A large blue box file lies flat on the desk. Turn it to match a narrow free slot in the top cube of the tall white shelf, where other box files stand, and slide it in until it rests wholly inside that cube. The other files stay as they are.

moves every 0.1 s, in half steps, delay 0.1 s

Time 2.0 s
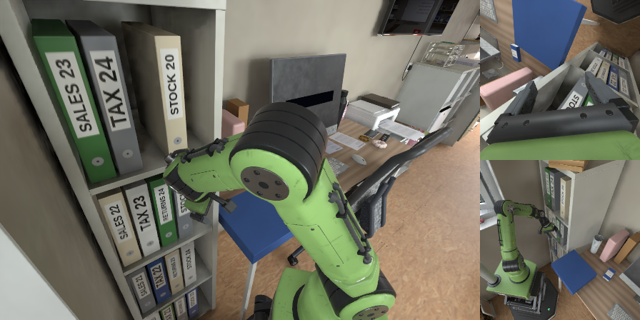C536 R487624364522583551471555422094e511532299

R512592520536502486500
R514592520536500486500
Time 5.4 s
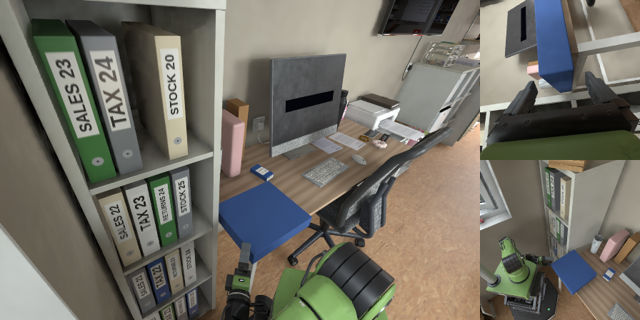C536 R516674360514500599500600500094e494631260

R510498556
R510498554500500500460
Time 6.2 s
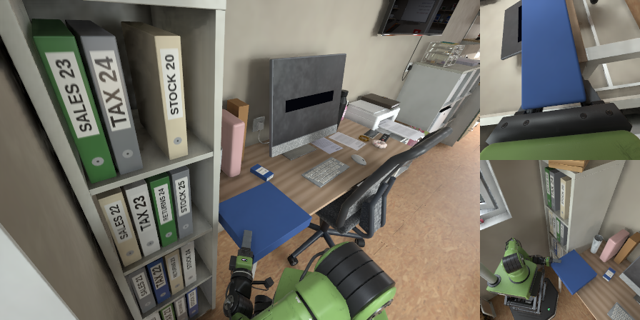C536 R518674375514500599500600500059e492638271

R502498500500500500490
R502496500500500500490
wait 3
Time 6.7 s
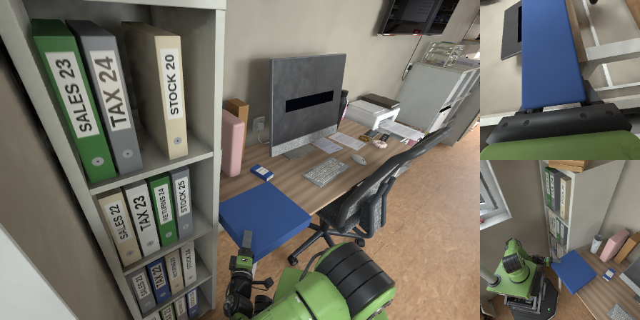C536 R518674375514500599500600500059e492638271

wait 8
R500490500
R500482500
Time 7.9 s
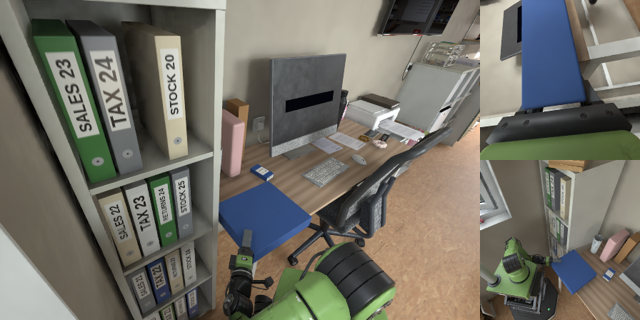C536 R518673374514501599499600499059e491636271

R500450514508508504500
R500436520510512508500
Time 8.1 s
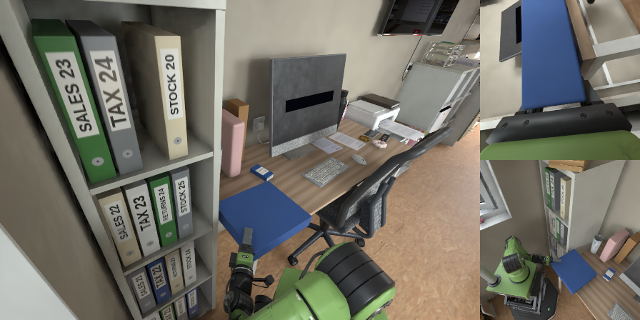C536 R518670375515504599497600497059e489633271

R500432526510516512500
R500432530512520516500
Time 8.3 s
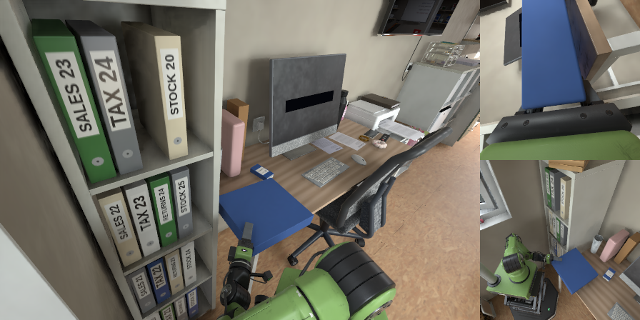C536 R517664377519503598493600498059e486627273

R500434530512522520500
R498432526512522524500
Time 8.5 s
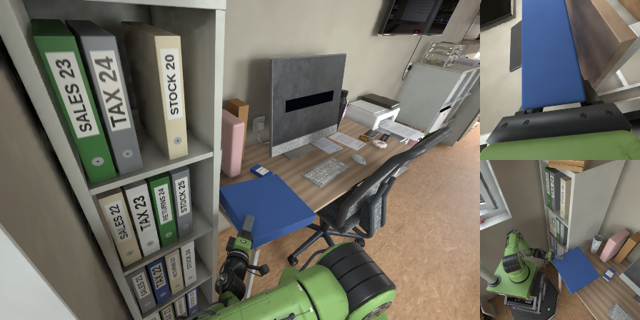C536 R517658380527503596486599501059e482620277

R498428516510522524500
R496426510510520526500
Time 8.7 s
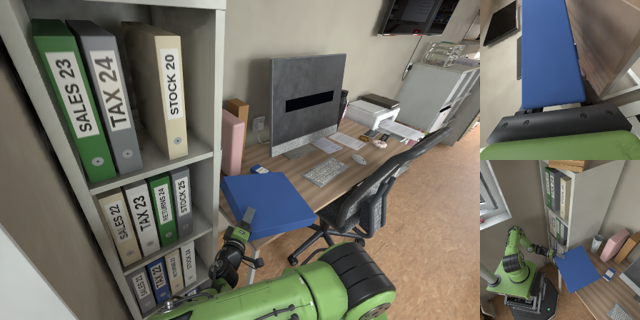C536 R517651383535505594476597504059e479611282

R496424502510518526500
R496422494510518526500
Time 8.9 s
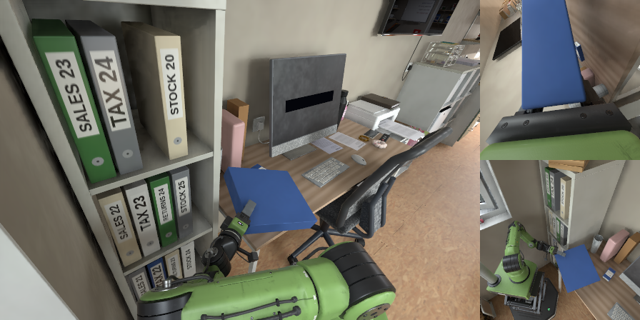C536 R516644384542508590466594508059e477600285

R492420486510516526500
R490420482510514528500
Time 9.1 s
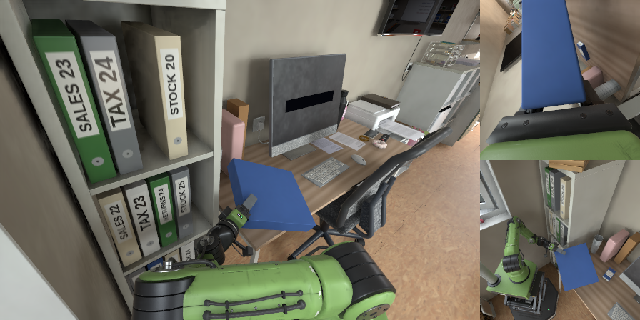C536 R516634383549513586454588513059e479583286

R488420476510512530500
R488420470510512530500
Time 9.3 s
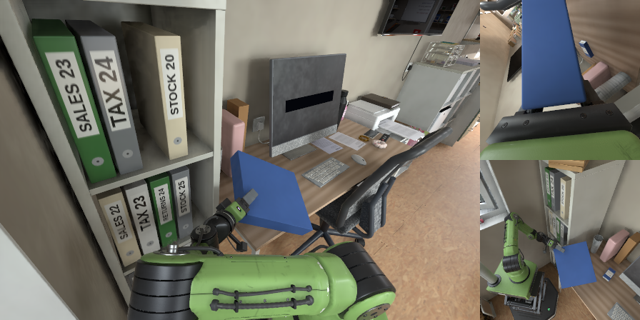C536 R514626380552518584444581517059e482572284

R488420466510512530500
R486418462510510530500
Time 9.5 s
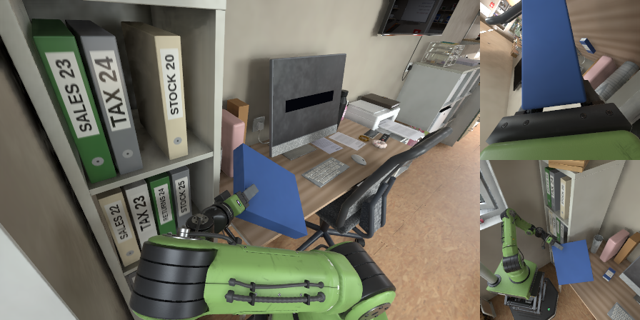C536 R513618377553523581435573522059e487561282

R482418456510508530500
R478420452510506530500
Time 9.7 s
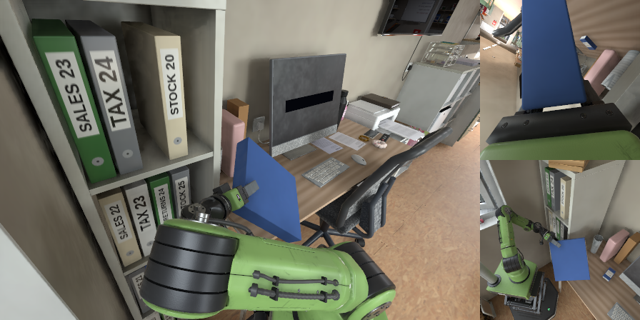C536 R512612373554528580429566525059e491556281

R474420448508504530500
R472418444506504530500
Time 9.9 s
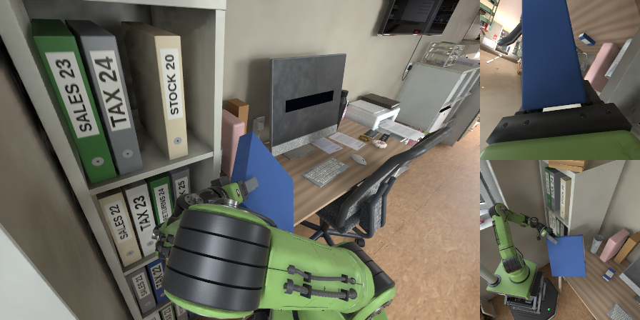C536 R509604368553533578423557528059e498547278

R472418440506502530500
R472420438506498528500
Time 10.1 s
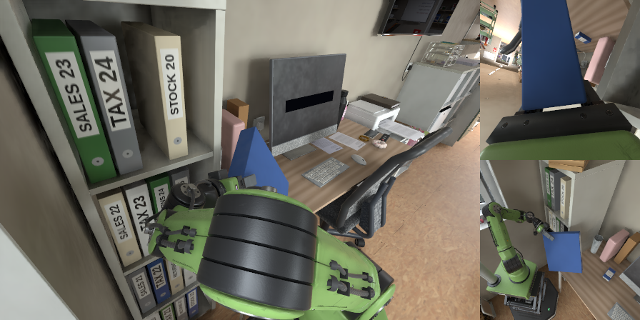C536 R507596362550539577417547530059e507540275

R470420436502494526500e564472466
R470418434500492522500e558480468
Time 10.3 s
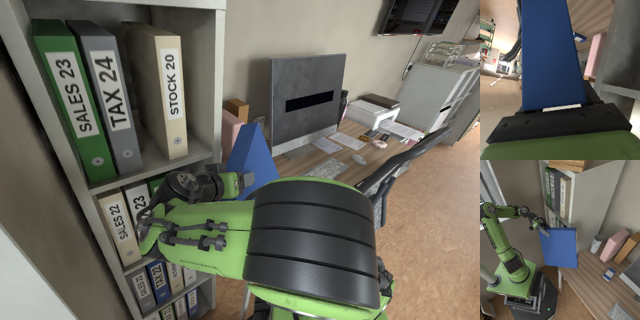C536 R504588355545545577412537530059e515535273

R470418432498488518500e550488470
R468418434498486516500
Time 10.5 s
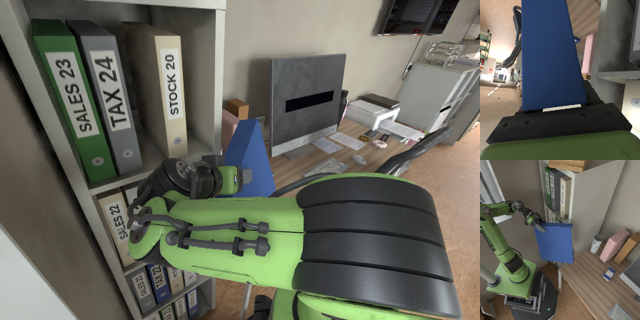C536 R501580348540551577409529528059e522531270

R466416438496480514500e534506458
R466412440496476512500e528514452
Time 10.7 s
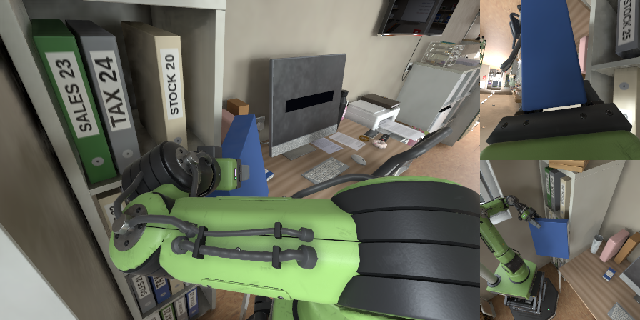C536 R498572340533556576406524523059e527531268

R468410444498472508500e518518456
R468408448498468506500e508520460
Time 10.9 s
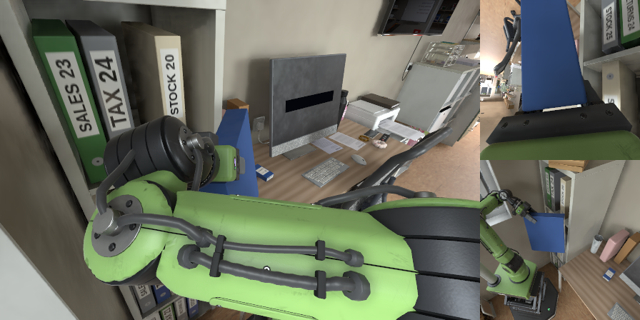C536 R494563334524561576403520514059e530531263

R468410456498466506500e504518468
R470410462498464506500e504514480
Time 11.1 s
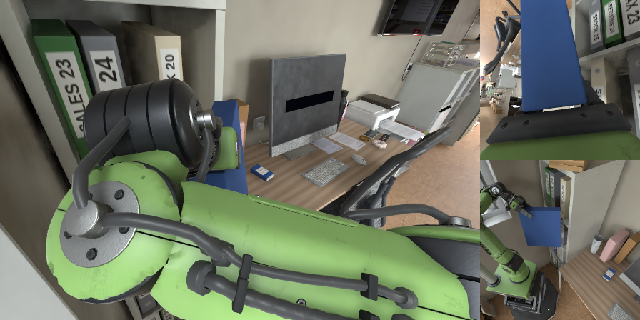C536 R491555328514564575402518503059e531533260

R476414468500464506500e508506492
R482418474502464506500e514496502
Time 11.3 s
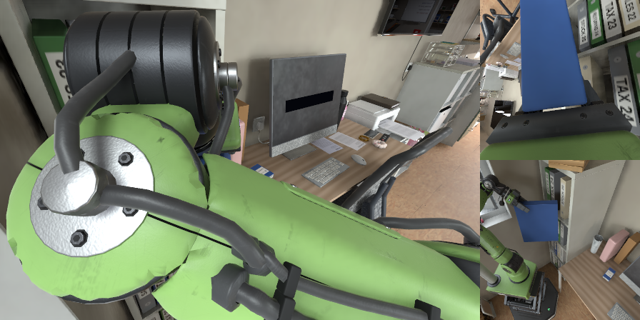C536 R488546323502567574402515490059e532534258

R486426484502464506500e524484514
R490432492500464508500e532478524
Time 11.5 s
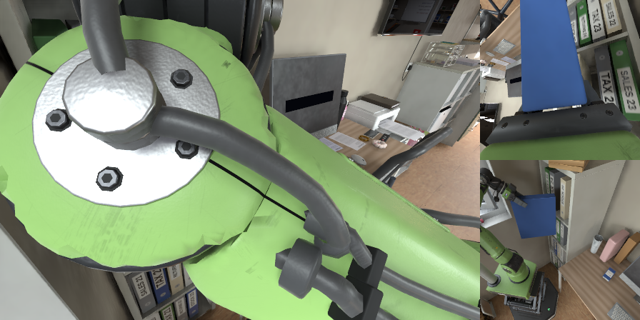C536 R486538320491569572403512477059e533533259

R492438500500464510500e536474532
R496444504500466510500
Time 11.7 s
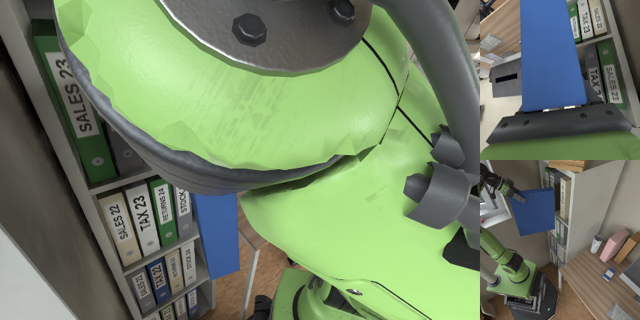C536 R485532319480570568407508464059e537530262

R498452510500474510500
R500462510500480508500
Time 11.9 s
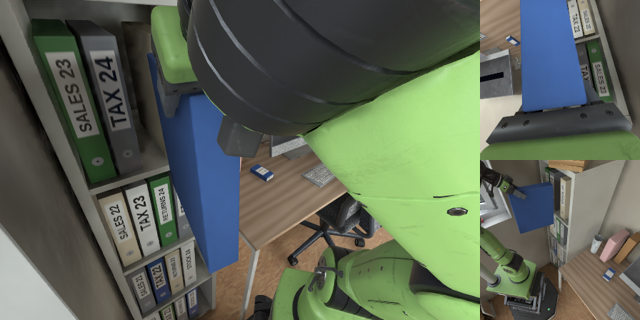C536 R484526319468570564412504452059e541527266

R500474508500486506500
R502482506500490504500
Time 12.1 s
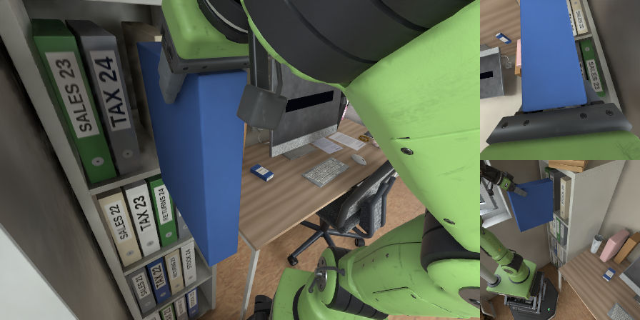C536 R484522321461570560417501444059e544524270

R504488504
R504490504504498502500
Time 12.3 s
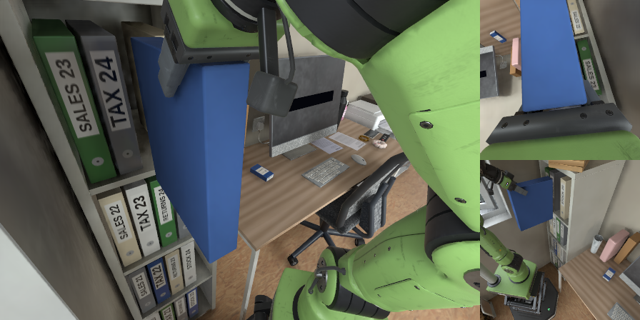C536 R484522321459570558419500442059e544524271

R502492502504500504500
R502494502504500504500
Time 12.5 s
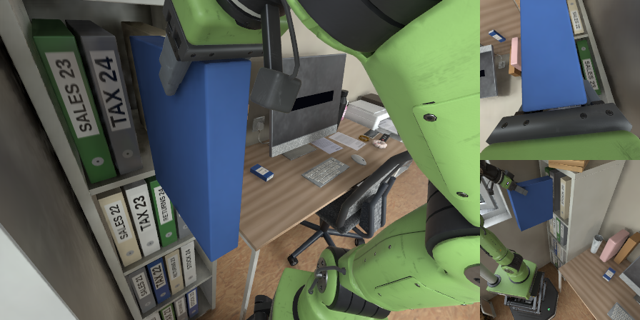C536 R484521321458570558419500441059e544524271

hold
hold
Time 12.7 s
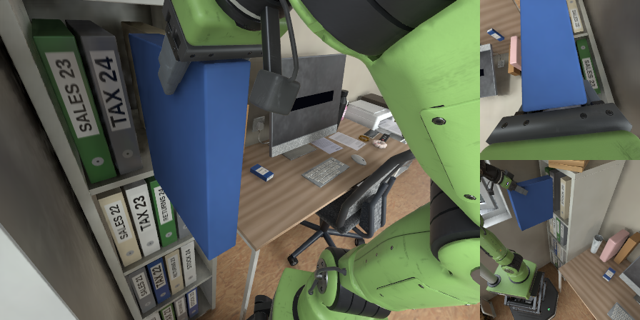C536 R484521321457569558419500441059e545524271

hold
hold
